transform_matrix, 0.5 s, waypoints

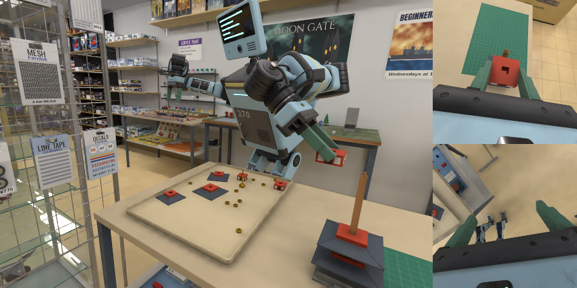R 438 -278 314, 17 0 -98, 0 -100 0, 110. L 537 659 267, -24 72 -65, 95 31 0, 47. Base. Camera 976 865 386, -58 -78 -25, -81 59 3
right matrix: 0.985 -0.004 0.173 0.438 -0.005 -1.000 0.004 -0.278 0.173 -0.005 -0.985 0.314; gripper: 0.110
left matrix: -0.203 0.951 -0.235 0.537 0.618 0.311 0.723 0.659 0.760 0.001 -0.650 0.267; gripper: 0.047
base: 0.000 0.000 0.000

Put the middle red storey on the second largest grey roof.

left matrix: -0.203 0.951 -0.235 0.521 0.619 0.311 0.722 0.711 0.759 0.001 -0.651 0.261; gripper: 0.037
